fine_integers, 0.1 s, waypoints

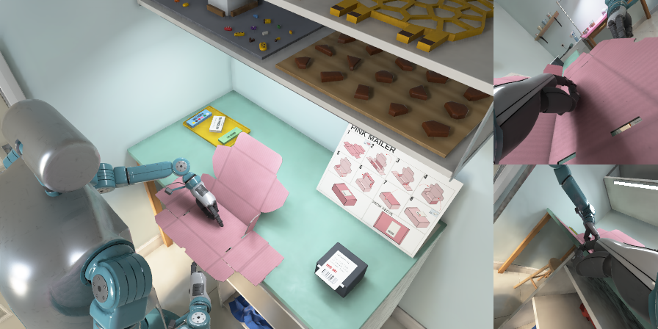R 276 -120 754, 34 40 -85, 55 65 53, 0, tips 32 78 94, 29 109 122, 5 41 64. L 467 36 791, 3 -29 -96, -12 95 -29, 0, tips 32 -78 94, 29 -110 121, 5 -40 64. Base. Camera 4 -687 1962, 46 51 -73, 73 -69 -3
27576,-11956,75446,9762,26827,7634,0,3247,7841,9400,2929,10864,12150,507,4067,6405,46663,3578,79090,-1872,30885,-4559,0,3233,-7799,9446,2900,-11019,12124,512,-4000,6389,0,0,0

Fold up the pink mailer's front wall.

31817,-11835,82446,10018,27179,7007,0,3240,7827,9422,2778,11139,12064,505,4029,6495,46505,4058,77840,-1968,30982,-3790,0,3248,-7670,9571,2586,-9225,12613,512,-4002,6379,16,15,-3
